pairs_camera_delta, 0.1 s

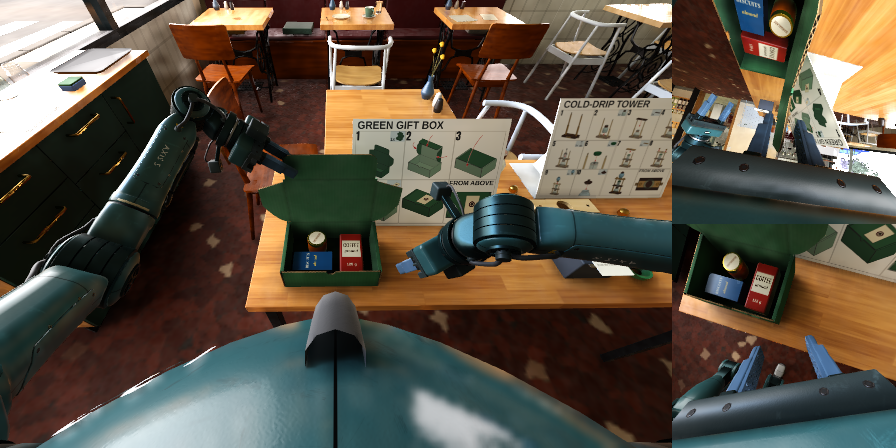R 155 69 505, -21 32 92, 87 -38 33, 59. L -96 -125 572, 79 38 47, -1 -77 64, 30. Base. Head 0 50. Camera 618, 0 -64 -77

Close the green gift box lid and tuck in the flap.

R: position x=+0 y=+0 z=+0 | L: position x=+0 y=+0 z=+0 grip=-30 | base forward=+0 left=+0 turn_left=+0.0
